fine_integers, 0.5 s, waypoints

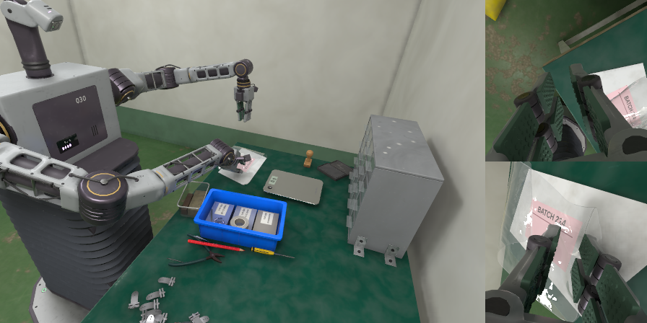R 513 370 43, 2 74 -68, -1 -67 -74, 25. L 438 641 153, 8 -2 -100, 98 -20 8, 20. Camera 843 -539 667, -27 80 -53, 94 35 5
51274,36960,4292,-23118,282,-184,2460,43809,64051,15292,23832,19398,731,1999

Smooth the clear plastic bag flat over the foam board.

51256,34419,4501,-24358,313,-178,2459,43802,64060,15295,23832,19397,733,1998
